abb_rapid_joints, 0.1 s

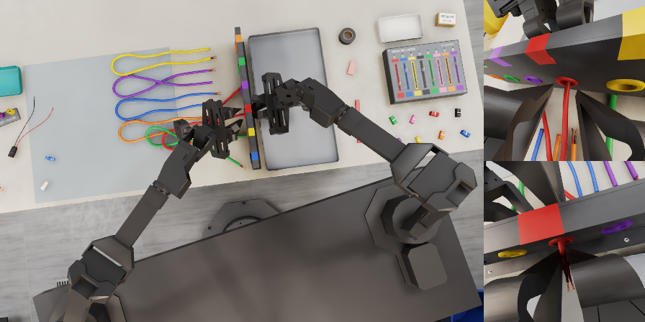R joints 29 21 90 32 52 113, 466 -149 38, 9 52 -85, 98 -18 -1, 5. L joints 52 47 51 14 35 112, 471 -105 47, 34 -67 -66, -81 14 -56, 30. Camera 290 -56 982, 7 -2 -100, -31 -95 0
T_ROB_R: MoveAbsJ [29.0,21.0,90.0,31.5,52.3,113.5], vmax, fine, tool0;
T_ROB_R: g_MoveTo 4.8;
T_ROB_L: MoveAbsJ [52.1,46.8,50.8,14.2,35.3,112.4], vmax, fine, tool0;
T_ROB_L: g_MoveTo 29.8;

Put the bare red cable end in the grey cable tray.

T_ROB_R: g_MoveTo 0.0;
T_ROB_L: MoveAbsJ [52.1,46.8,50.8,14.2,35.6,112.4], vmax, fine, tool0;
T_ROB_L: g_MoveTo 29.7;
